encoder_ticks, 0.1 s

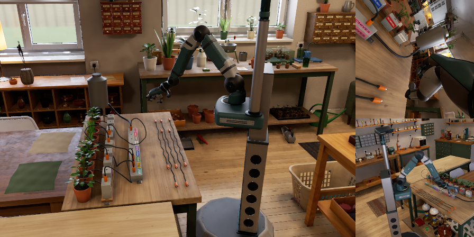R joints 18 34 121 -24 -29, 591 -179 157, 16 -36 -92, 99 8 14, 18, tips 17 24 107, 17 70 107, 6 43 74. Torso joints 715. Base. Camera -10 1789 909, 20 -90 -39, -98 -22 1
2256,2430,3422,1774,1718,18,17,24,107,17,70,107,6,43,74,715,0,0,2048

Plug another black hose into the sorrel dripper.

2254,2526,3393,1724,1671,18,17,23,107,17,70,107,6,43,74,715,0,0,2048
